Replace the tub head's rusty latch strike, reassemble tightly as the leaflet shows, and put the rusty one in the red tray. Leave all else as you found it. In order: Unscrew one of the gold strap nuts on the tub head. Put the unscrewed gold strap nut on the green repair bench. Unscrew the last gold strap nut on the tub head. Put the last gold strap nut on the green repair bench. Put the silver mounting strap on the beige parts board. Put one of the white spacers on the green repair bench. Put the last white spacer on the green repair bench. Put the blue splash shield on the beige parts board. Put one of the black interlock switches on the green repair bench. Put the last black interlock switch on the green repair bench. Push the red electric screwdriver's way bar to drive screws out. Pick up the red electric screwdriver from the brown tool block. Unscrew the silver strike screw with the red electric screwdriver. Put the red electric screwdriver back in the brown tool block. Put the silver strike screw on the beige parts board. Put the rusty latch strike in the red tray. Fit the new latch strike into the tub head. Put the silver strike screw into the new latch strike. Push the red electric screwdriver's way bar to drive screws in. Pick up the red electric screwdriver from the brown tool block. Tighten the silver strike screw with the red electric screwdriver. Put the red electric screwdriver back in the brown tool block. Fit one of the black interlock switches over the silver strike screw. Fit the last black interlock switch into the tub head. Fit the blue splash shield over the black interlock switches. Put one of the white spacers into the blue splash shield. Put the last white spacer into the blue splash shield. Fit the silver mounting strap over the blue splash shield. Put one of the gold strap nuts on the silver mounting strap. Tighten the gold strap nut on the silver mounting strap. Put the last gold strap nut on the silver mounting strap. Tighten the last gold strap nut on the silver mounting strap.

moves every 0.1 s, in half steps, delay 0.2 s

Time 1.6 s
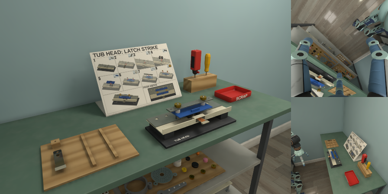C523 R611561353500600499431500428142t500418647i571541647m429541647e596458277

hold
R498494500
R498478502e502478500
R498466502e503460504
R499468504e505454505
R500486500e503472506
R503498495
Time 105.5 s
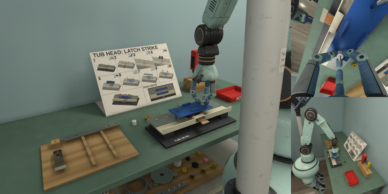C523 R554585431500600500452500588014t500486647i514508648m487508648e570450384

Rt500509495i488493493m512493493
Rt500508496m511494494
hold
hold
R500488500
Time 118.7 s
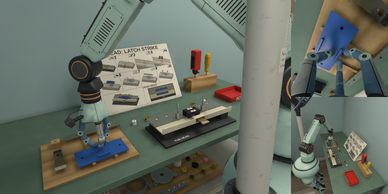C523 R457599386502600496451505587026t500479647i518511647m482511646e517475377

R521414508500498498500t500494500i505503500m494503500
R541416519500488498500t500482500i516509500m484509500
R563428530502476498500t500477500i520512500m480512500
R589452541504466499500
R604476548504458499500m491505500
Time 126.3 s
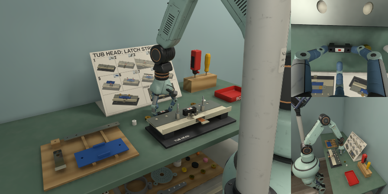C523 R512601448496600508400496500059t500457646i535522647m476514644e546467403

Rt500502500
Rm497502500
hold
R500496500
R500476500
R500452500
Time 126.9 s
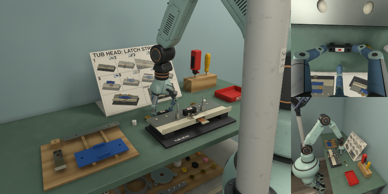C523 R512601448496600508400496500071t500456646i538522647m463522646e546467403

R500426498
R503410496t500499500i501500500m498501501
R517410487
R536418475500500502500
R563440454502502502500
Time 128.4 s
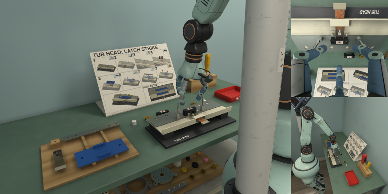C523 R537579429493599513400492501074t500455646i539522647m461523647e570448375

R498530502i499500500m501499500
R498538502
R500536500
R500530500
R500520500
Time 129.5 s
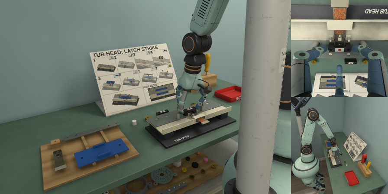C523 R537589429493599513400492501072t500456646i538522647m462522647e565451384

Rt500503499i496498499m504498499
Rt500507499i492495499m507496499
Rt500509498i488493497m511494497
hold
R500500500t500510498i488491497m507496498
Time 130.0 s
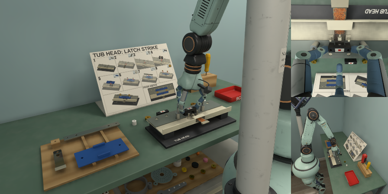C523 R537589429493599513400492501059t500461646i534520646m470517646e565451384

R500500498t500510498
hold
R500500498i490490497
hold
hold
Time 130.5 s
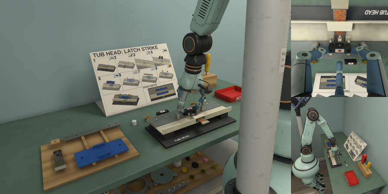C523 R537589429493599513400492501051t500462646i532521646m478513644e565451384

R502500498
Ri491488497
R500500500
hold
R500498500
R500488500
R500476500
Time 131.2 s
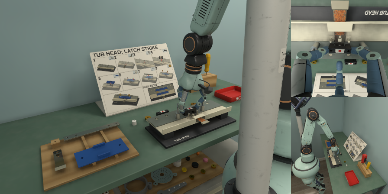C523 R538589428493599513400492501051t500463646i531522646m478513644e565451384

R500470500i491487497
R500466500
R499450504
R499438514
R498450551
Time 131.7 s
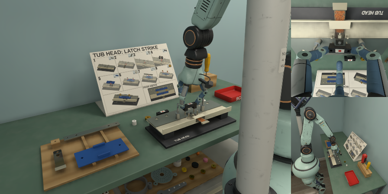C523 R537583429493599513400492501051t500462646i531521646m478513644e569449378

R494474587i492486497
R490498608
R491516612
R494540587
R496560556
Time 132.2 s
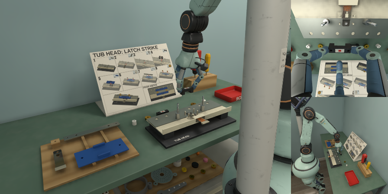C523 R536574448493599512400493501051t500462646i533520647m478513644e567452386

R497576532
R500580512
R500568502
R500550498
R500528498
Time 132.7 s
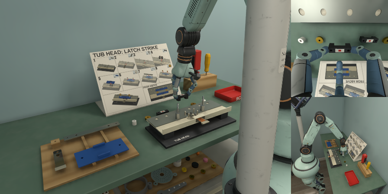C523 R535590460493599512400493501051t500462646i533520647m478513644e562460401

hold
hold
hold
R500512500505498503500
R500522500507498504500
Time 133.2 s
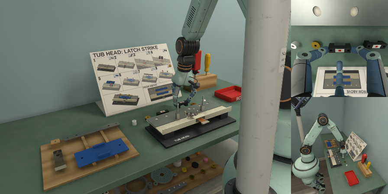C523 R535596459493599513400492501051t500462646i533520647m478513644e560463405

R500520500
R500514500502500500500t500507499i492492498
R500508500t500502500i498497500
R498502502t500499500i501500500m499501500
R497500504t500497500i503501500m497502500
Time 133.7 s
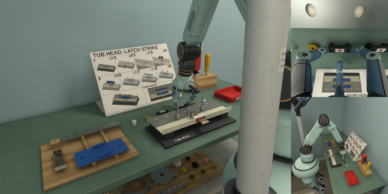C523 R535601460491598516400491500052t500462647i533521647m478513644e559464407

Rt500495500i504502500m495503501
R500500502t500493500i506502500m487507502
Rt500496500i504501500m487507503
Rt500499500i501500500
Rm494503501
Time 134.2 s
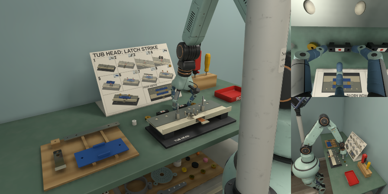C523 R535601460491598516400491500066t500455647i538523647m471517645e559465407

Rt500501500
Rt500501500i500499500
R500496500m499501500
R500478500
R502456500
R506432501
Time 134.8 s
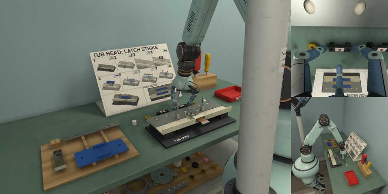C523 R535600460491598516400491500072t500456647i538522647m462521647e559464407

R511418506t500494500i505503500m495503500
R525414516t500482500i515509500m484509500
R541420527500500500500t500471500i525515500m475515500
R563436542502500502500t500471500i528516499m472516500
R581450554504500503500
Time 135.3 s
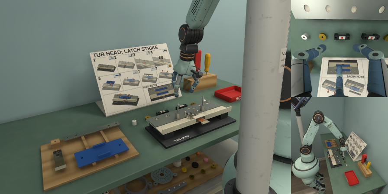C523 R538582462491598517400491500084t500449647i543525647m457525647e565456396

R594468560504500501500t500489499
R597480563504502501500
R599484566504502501500t500498500
R597486563
R592494560504500501500
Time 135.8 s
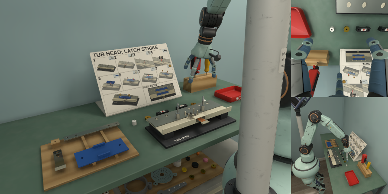C523 R560570476489597519401488500142t500418647i571541646m429541647e574455396

R585504554
R552522533504502499500
R520536512502502498500
R504526503
hold
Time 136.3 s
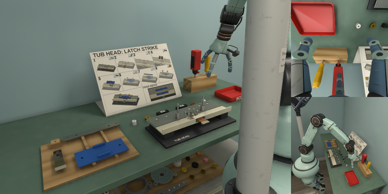C523 R582570491487597521401487500142t500418647i571541646m429541647e582460405

hold
hold
R494516509
R490530516
R490536516
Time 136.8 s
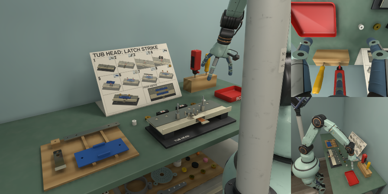C523 R583574491488597522401487501142t500418647i571541646m429541647e582461407

R493532513
R494522509
R494514507
R496510507
R496510507
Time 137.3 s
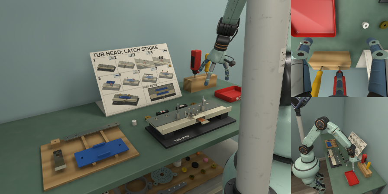C523 R581581495488597522401488501142t500418647i571541646m429541647e582465413

R496510507
R496512507
hold
hold
R501494494
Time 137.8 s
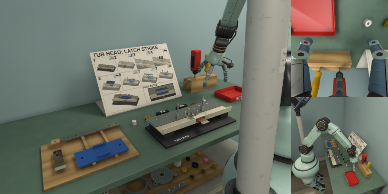C523 R580584496488597522401487501142t500418647i571541646m428541646e581467415

R504488491
R506482489
R508478489
R506472489
R504470493
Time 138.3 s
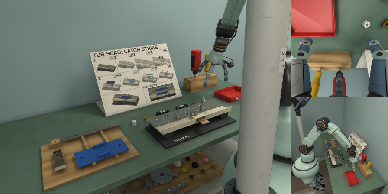C523 R580582495488597522401488501142t500418647i571541646m429541647e582466414

R501474496
R500482498
R500488500
R500496500
hold
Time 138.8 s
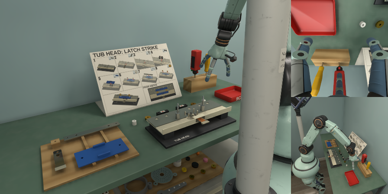C523 R581575493488597522401488501142t500418647i571541646m429541647e582462409

hold
R500476500496502497500t500512500i489494500m510494500
R500448500491504494500
R498416502483508492500t500510500i490494500m509495500
R497392504479510492500t500507499i490495499m509495499
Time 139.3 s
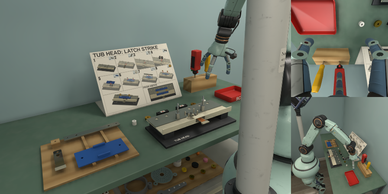C523 R581571493490597520401489502135t500424647i565538647m435538648e582462408

R496380509476512489500t500506500i490494500m509495500
R490384520474514488500t500505500i490494500m509495500
R473424552483508492500t500506500i489494500m510494500
R456466583t500507500i489494500m510495500
R447494599498500500500t500508500i495497500m510495500
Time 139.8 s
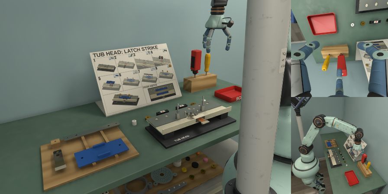C523 R580542496500600502401499514106t500436647i550529647m448530647e579461408

R449508596t500508500i496497500m504498500
R463522570t500509500m504498500
R477530542t500509500i498499500
R490520518t500499500i496498500m505497500
R497508505t500503499i491495499m509494498
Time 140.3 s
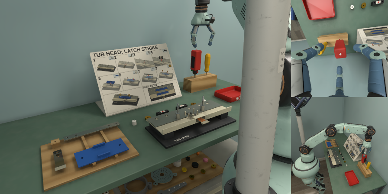C523 R568543518501600500401501514083t500448647i542524646m458525647e575483430

Ri498499500m502499500
Rt500508499i495497499m504497499
R500504502500502500500t500503501i504502501m496502501
R500524502500508500500t500501500
R499546504500512502500t500501500i502501500m498501500
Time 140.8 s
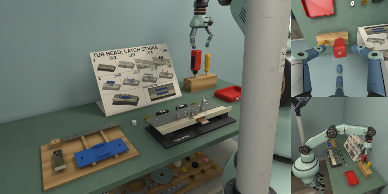C523 R567545519500600500401500515069t500455646i536521646m464521646e574486432

R501568504500514502500
R501584504500514500500i499500500
R499586504
R500576502500502500500
R500558500
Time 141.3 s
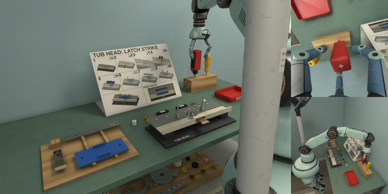C523 R567562520500600500403500525072t500456646i538522646m462522646e574488433

R500538500
R500520500
hold
hold
Rt500506500i495497500m505497500
